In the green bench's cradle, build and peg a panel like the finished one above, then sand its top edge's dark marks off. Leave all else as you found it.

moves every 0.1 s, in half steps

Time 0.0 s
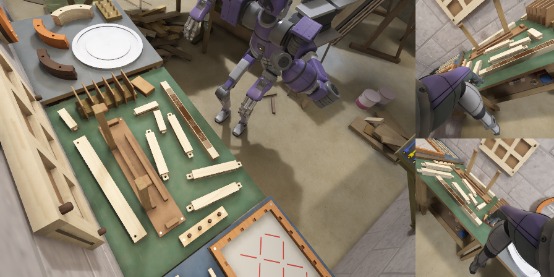C558 R515670493500600500439500421096t515488623i521606624m504606625r487607622e514618587 L576693414500600500561500579096t515512623i521394624m504394625r488393622e660675424

hold
R500496500 L500496500
R500488500e504488502 L500488500e496500502
R500478502e508474503 L500478500e492496503
R502470502e508462503 L500470500e493486505
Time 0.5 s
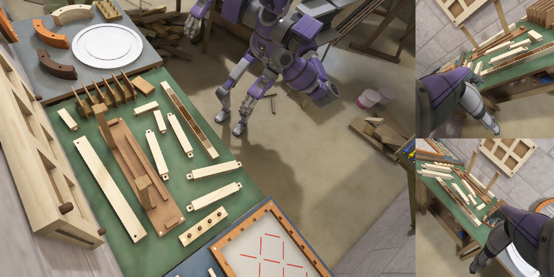C558 R515666494500600500439500421096t515488623i521606624m504606625r487607622e515615588 L576689414500600500561500579096t515512623i521394624m504394625r488393622e659675424

R502462500e508456503 L500462502e493476505
R500454500e510454503 L500452500e491472505
R500448500e512454503 L500448500e490470503
R500452500e510456503 L500452500e492470503
R500460500e506460503 L500460500498500500500e496470504
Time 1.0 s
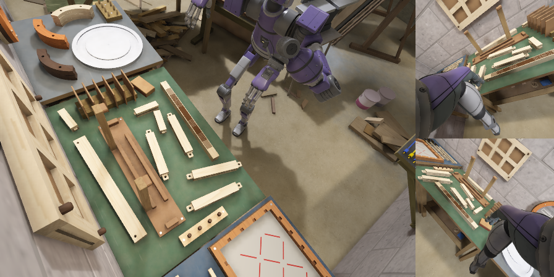C558 R516654494500600500439500421096t515488623i521606624m504606625r487607622e518603588 L576676414500600500561500579096t515512623i521394624m504394625r488393622e656667425

R500458500498500502500e506458503 L500460500e495468506
R500458500e506456503 L500458500e497466506
R500456500e506454501 L500454500e497462506
R500458500e506454501 L500456500e498464504
R500456500e506454501 L500456500e496464504
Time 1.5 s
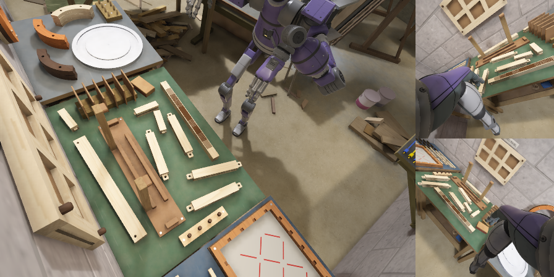C558 R516642494499600499439499421096t515488623i521606624m504606625r487607622e519591589 L576664414500600499561501579096t515512623i521394624m504394625r488393622e655657426

R500454500e508454501 L500454500e497462506
R500458500e506456501 L500458500e499464506
R500458500e506454501 L500458500500500502500e499462506
R500456500e506454501 L500458500e499462506
R500456500e506454501 L500456500e497460506
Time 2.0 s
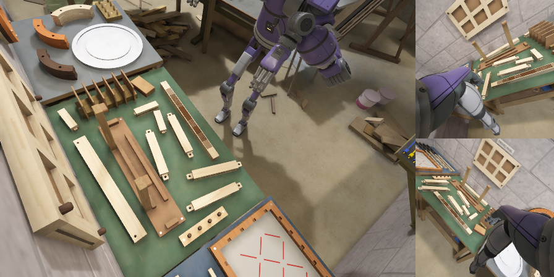C558 R516630494499600499439499421096t515488623i521606624m504606625r487607622e521579589 L576652414499600499561501579096t515512623i521394624m504394625r488393622e654647428

R500460500e506454501 L500458500e497462506
R500456500e508452501 L500456500e497460508
R500456500e508452501 L500458500e497460508
R500460500e508452501 L500458500e499462510
R500462500e508452501 L500462500e499462510
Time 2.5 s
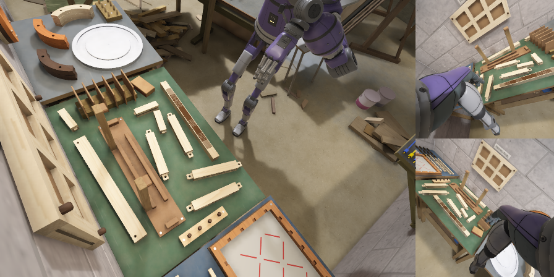C558 R516618494499600499439499421096t515488623i521606624m504606625r487607622e523566589 L576641414499600499562501579096t515512623i521394624m504394625r488393622e654636430

R500464500e508452501 L500464500e499464512
R500468500e506452499 L500470500e501466514
R498476500e506450497 L500476500e504468516
R498486498500500500500e505464494 L500486500500500498500e501480514
R498498498502500498500e499486494 L498500500502500498500e495498508
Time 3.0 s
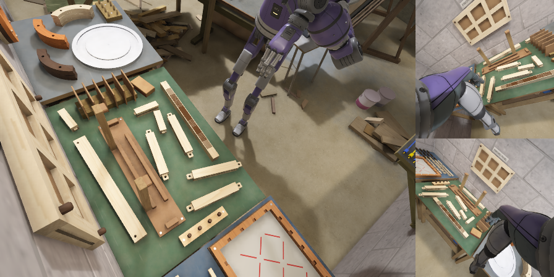C558 R516612494500600500439500421096t515488623i521606624m504606625r487607622e525553588 L576635415500600500562500579096t515512623i521394624m504394625r488393622e654628434

R498504498 L498508500
hold
hold
L502494500
hold
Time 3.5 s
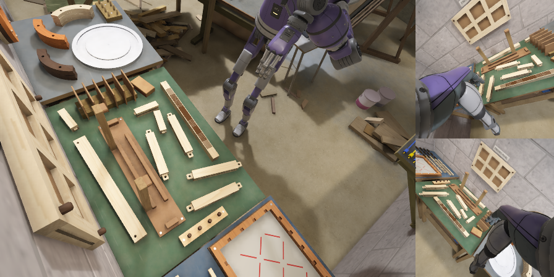C558 R515613493500600500439500421096t515488623i521606624m504606625r487607622e524553588 L576635414500600500561500579096t515512623i521394624m504394625r488393622e654629434

B503501500
B509504499
B516507498
B523510497
B531513496
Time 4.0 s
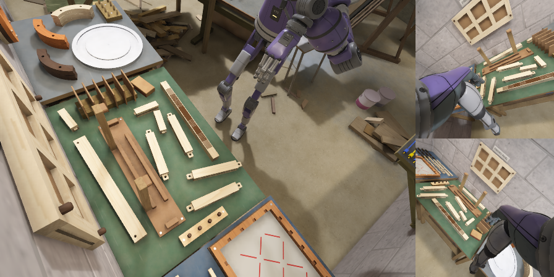C558 R513612486500600500438500421096t515488623i521606624m504606625r487607622e523553582 L573635407500600500562500578096t515512623i521394624m504394625r488393622e651629427

B537516495
B543519494
B549521493
B553523493
B558525492
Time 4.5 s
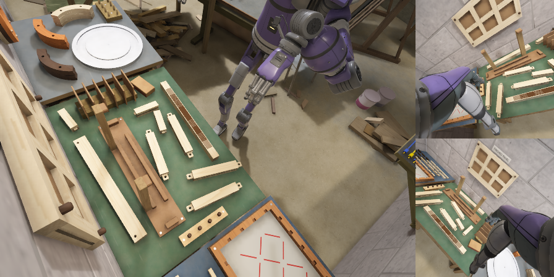C558 R504612462500600500436500423096t515488623i521606624m504606625r487607622e517553558 L562635381500600500564500577096t515512623i521394624m504394625r488393622e642629401

B560525492
B563527492
B564528492
B565528491
B566528491
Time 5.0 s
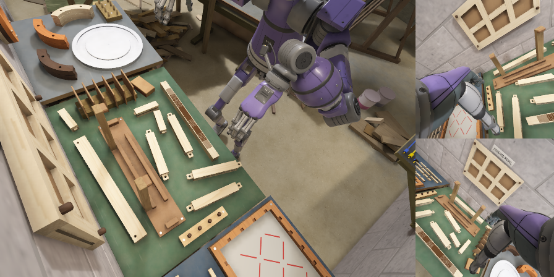C558 R492612429500600500434500425096t515488623i521606624m504606625r487607622e508553526 L547635346500600500566500575096t515512623i521394624m504394625r488393622e628629364

B565528491
B562526492
B559525492
B556524493
B553523493
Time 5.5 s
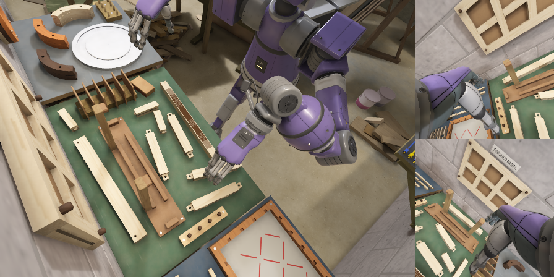C558 R479612398500600500432500427096t515488623i521606624m504606625r487607622e498553494 L532635314500600500569500573096t515512623i521394624m504394625r488393622e612629329

B548521494
B543519494
B538516495
B531513496
B524510497
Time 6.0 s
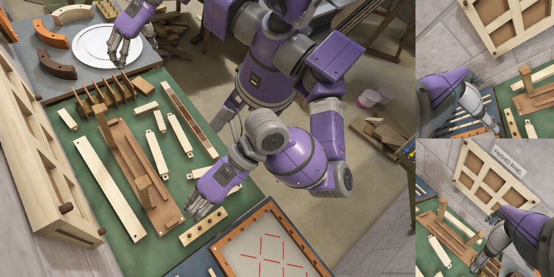C558 R470613378500600500430500428096t515488623i521606624m504606625r487607622e490553473 L521635293500600500570500571096t515512623i521394624m504394625r488393622e601629305

B517507497
B510504498
hold
hold
hold
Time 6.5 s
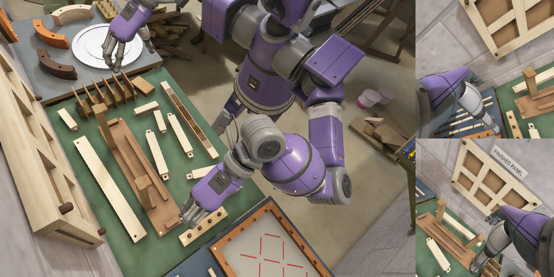C558 R469612376500600500430500429096t515488623i521606624m504606625r487607622e489553468 L519635290500600500570500571096t515512623i521394624m504394625r488393622e599629300

hold
hold
hold
hold
hold
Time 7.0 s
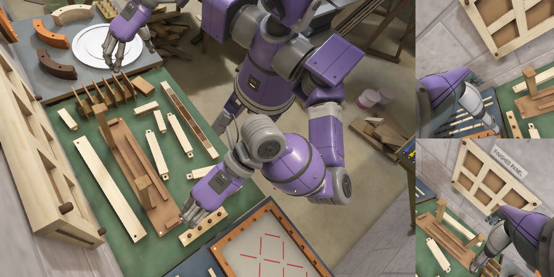C558 R469612376500600500430500429096t515488623i521606624m504606625r487607622e489553468 L519635290500600500570500571096t515512623i521394624m504394625r488393622e599629301

hold
Ri501500500r500495501
Rm501500500r500472499
Ri502500500m502500500r501440477
Rr502441452
Rr505466451
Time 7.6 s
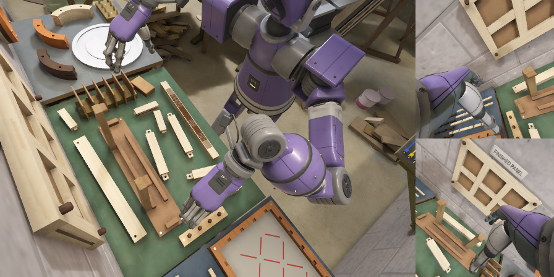C558 R469612376500600500430500429096t515488623i523605624m506606625r488549601e489553468 L519635290500600500570500571096t515512623i521394624m504394625r488393622e599629300

Rr502491467
Rr500499487
Rr500500494
R500504500 L500506500
R498520498502500498500e492518495 L498522500502500498500e490530499
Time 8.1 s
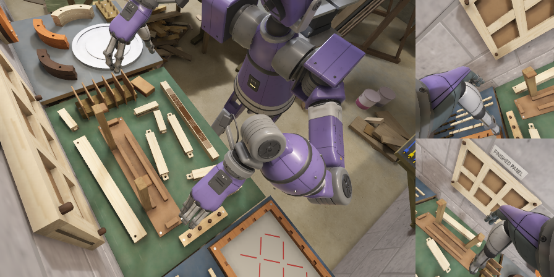C558 R469613376500600500430500429096t515488623i523606624m506606625r490540566e489553468 L519635290500600500570500571096t515512623i521394624m504394625r488393622e599629301

R496540498e486540495 L498540498e480558496
R496552498e484556499 L498554498e478574494
R500552500e486556501 L500552500e482574496
R502546500e490552501 L502544502e484564497
R502536500e494548503 L502536502e484554495
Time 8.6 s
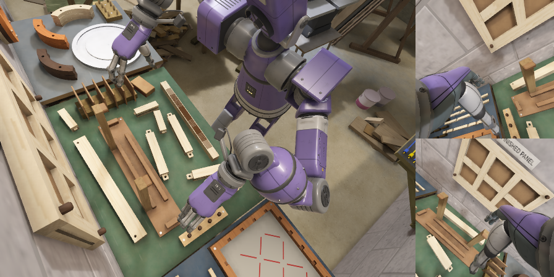C558 R468626375501600501430501429096t515488623i523606624m506606625r490541566e485566468 L519649290501600501570499571096t515512623i521394624m504394625r488393622e595647300

R502536502e496548504 L500536500e484554495
R502536502e498548504 L500536500e482554496
R500530502e497546506 L500528500e480550496
R502518502498500502500e501540506 L502516500498500502500e478540496
L500502502e486520499
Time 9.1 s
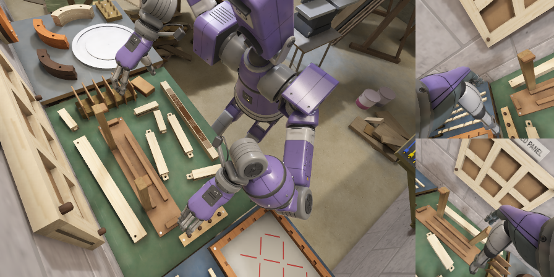C558 R468634376500600500430500429096t515488623i523606624m506606625r490541566e484579469 L519657290500600501570500571096t515512623i521394624m504394625r488393622e590660299

Le494506501
hold
hold
hold
R500500500
Lr500504501
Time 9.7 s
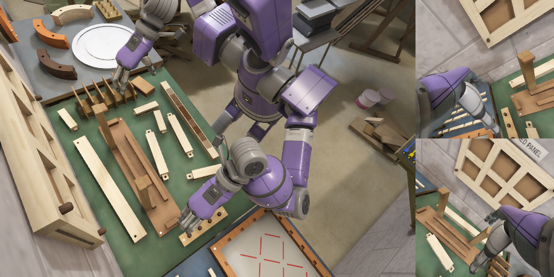C558 R469634376500600500430500429096t515488623i523606624m506606625r490541566e484579469 L519656290500600500570500571096t515512623i521394624m504394625r488393622e589661299

Li501500500m501500500r500524499
Li502500500m502500500r501558481
Li502500500r502560455
Lr503539449
hold
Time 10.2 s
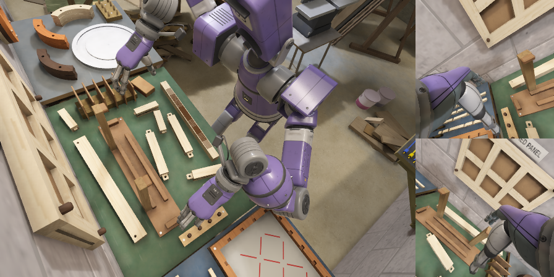C558 R469634376500600500430500429096t515488623i523606624m506606625r490541566e484579469 L519657290500600500570500571096t515512623i523394624m506394625r489459582e589661299

Li501500500r501501488
Lr500500494
L492500501500502500500t500496501i500507501m500504500
L467500507502506504500t500491501i500512501m500509500e492484495
L438498514505510509500t500489501i500514501m500512500e487470491
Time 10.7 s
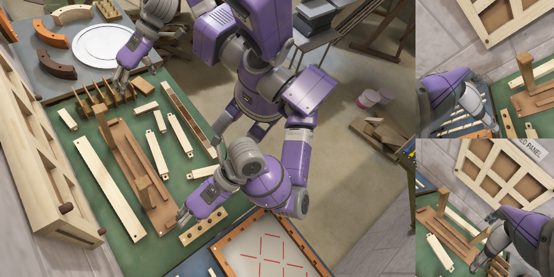C558 R469634376500600500430500429096t515488623i523606624m506606625r490541566e484579469 L516657291499600501572501570093t515508624i523402625m506398625r490460566e588660298

L418494522509516511500t500487500i500512500m500512500e477460492
L405490531511522513500t500488500i500511500m500512500e458468500
L404486541509520513500t500489500i500504500m500511500
L405490549505514513500i500504500m500505500
L408494558501506512500t500497500i500501500m501500500
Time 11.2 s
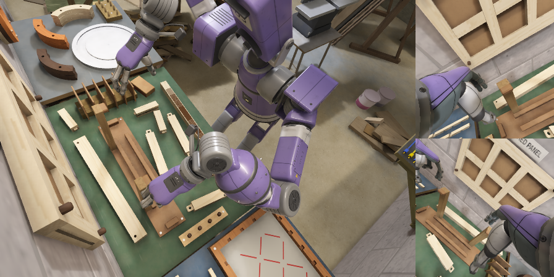C558 R469634376500600500430500429096t515488623i523606624m506606625r490541566e484579469 L492654301490599509582503558061t515491624i524415626m506415625r490460566e575653300

L412502562497500512500t500488499i500507499m500504499r500499498
L416518564495496510500t500499500i500501500m500501500r500499500
L418534561493492509500m500502500
L423552553493492507500r500500501
L432568542493492507500t500503500
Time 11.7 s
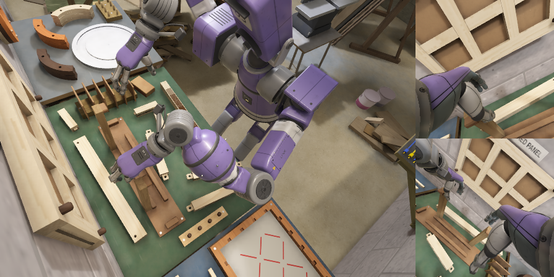C558 R468634376500600500430500429096t515488623i523606624m506606625r490541566e484579469 L469660316482598504579512561056t515488624i524417626m506416625r490459566e558656309

L441584531493494505500e477536530
L448592521495496506500e485538527
L455596512498496504500e489542529
L459600508498496504500e491542529
L461604504
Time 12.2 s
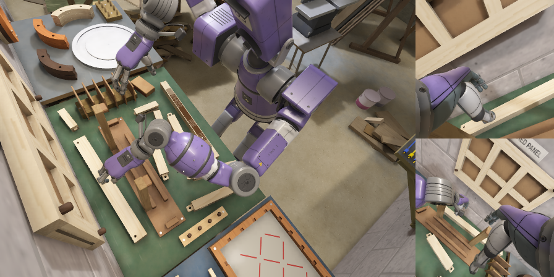C558 R469634376500600500430500429096t515488623i523606624m506606625r490541566e484579469 L455685322478598499575517564058t515490624i524417626m506417625r490459566e553667317

L466604503498498504500
L468604499
L472596497
L480576496498500502500
L488556497e497512516
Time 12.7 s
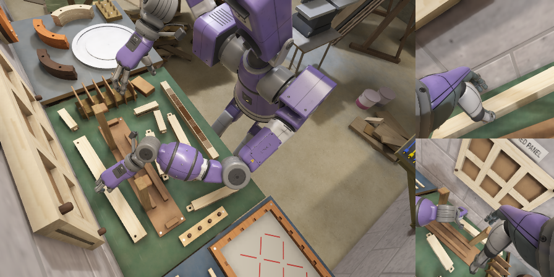C558 R468634376500600500430500429096t515488623i523606624m506606625r490541566e484579469 L446710322476597498574520564058t515490624i524417626m506417625r490459566e551676326

L494530499e497504506
hold
hold
hold
hold
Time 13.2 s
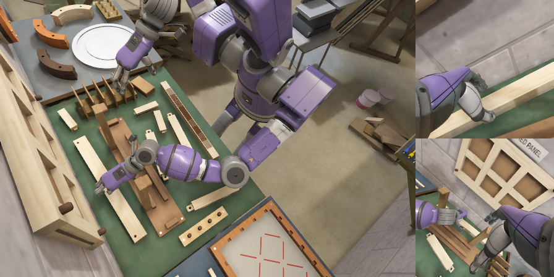C558 R469634376500600500430500429096t515488623i523606624m506606625r490541566e484579469 L446714322476597497574520564058t515490624i524417626m506417625r490459566e551676326

L492520499500500502500
L486542499
L486550499
L488542499
L494526499
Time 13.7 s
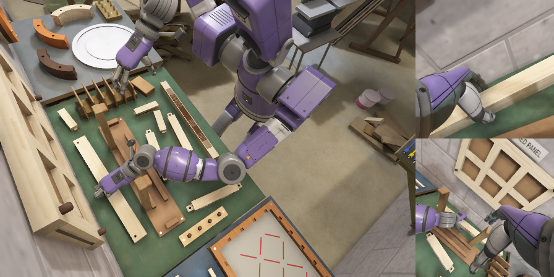C558 R468634376500600500430500429096t515488623i523606624m506606625r490541566e484579469 L443723321475597497574521564058t515490624i524417626m506417625r490459566e548678331

hold
hold
Lt500496500i500503500m500503500
Lt500494500i500505500m500505500
Lm500505500
Lt500495500i500505500m500505500
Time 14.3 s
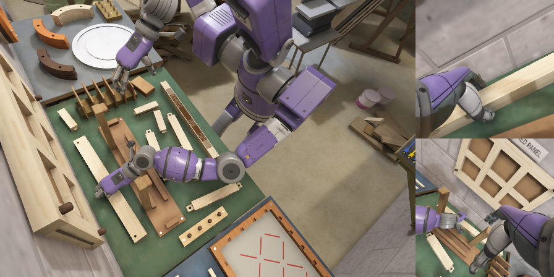C558 R469634376500600500430500429096t515488623i523606624m506606625r490541566e484579469 L442724321475597497574521564049t515485624i524421626m506421625r490459566e548679331

Lt500501500i500505500m500505500
Li500501500m500505500
Lt501483497i499508498m500507498r500500499
Lt503464491i499515497m500513496r500500497
Lt505451482i498523494m499520493
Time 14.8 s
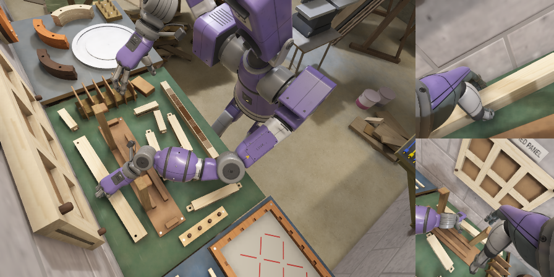C558 R468634376500600500430500429096t515488623i523606624m506606625r490541566e484579469 L442724321475597497574521564044t515483624i523425625m506425625r490459565e548679331

Lt504454482m499520492r500500497
Lt505453481i497526493m499523491r500500497
hold
Lr500500497
L500498500
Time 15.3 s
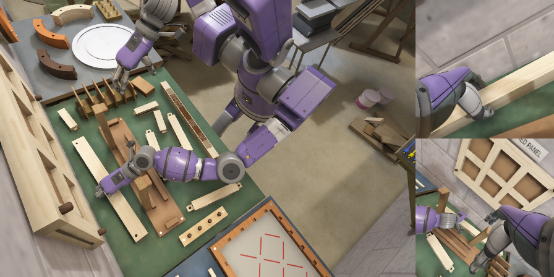C558 R469634376500600500430500429096t515488623i523606624m506606625r490541566e484579469 L442724321475597497574521564042t515482624i523424625m506425625r490459560e548678331

L500482500r500499497
L500464500
L500454500
L500462502m499522492r500499498
L500474502
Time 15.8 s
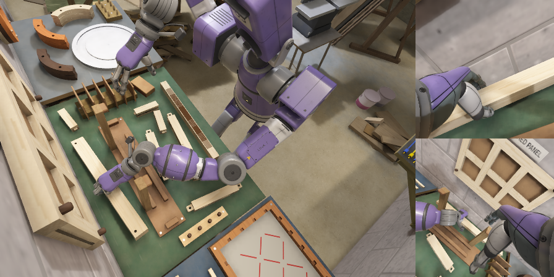C558 R469634376500600500430500429096t515488623i523606624m506606625r490541566e484579469 L443716321475597497574521564041t515482624i523425625m506426625r490458557e548677329

hold
hold
hold
L500480500e499488492
L500462500e497482488
L500452500e497480488
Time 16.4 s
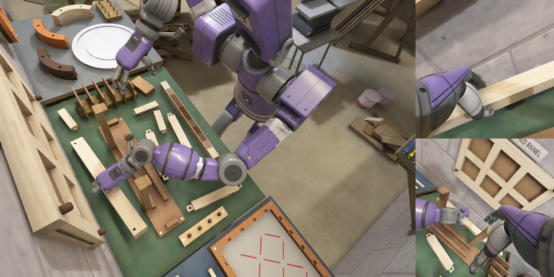C558 R468634376500600500430500429096t515488623i523606624m506606625r490541566e484579469 L442712321475597497574521564041t515482624i523425625m506426625r490457556e548674327

L500452500e497484490
L500454500502500500500e497484490
L500464500e497486492
L500478498
L500492500
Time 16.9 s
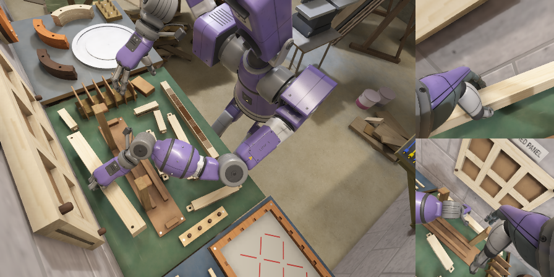C558 R468634376500600500430500429096t515488623i523606624m506606625r490541566e484579469 L443702321475597498574520564041t514482624i523425625m506426625r490457556e547671325

hold
hold
L507470495495502510500
L513438489492504517500
L519414486492508523500
